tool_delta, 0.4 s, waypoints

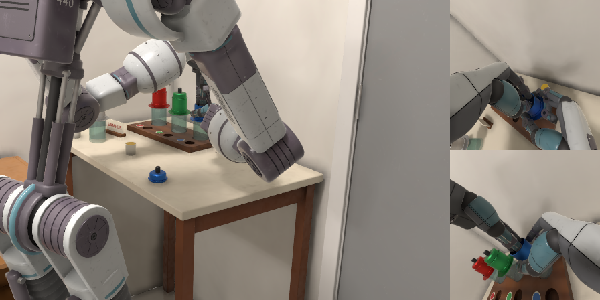R -53 468 1899, -61 25 75, 78 0 63, 30, tips 22 22 153, 23 90 155, 9 56 79. L -58 426 1899, -1 100 0, 4 0 -100, 2, tips 22 -47 152, 34 -70 154, 9 -70 154. Base. Camera 581, 1 30 95, 100 -4 0

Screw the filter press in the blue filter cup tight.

R499499501500500500485t499515497i501485497m500499501 L496498502500501603498t501490497i498505498m500506497 B500500500
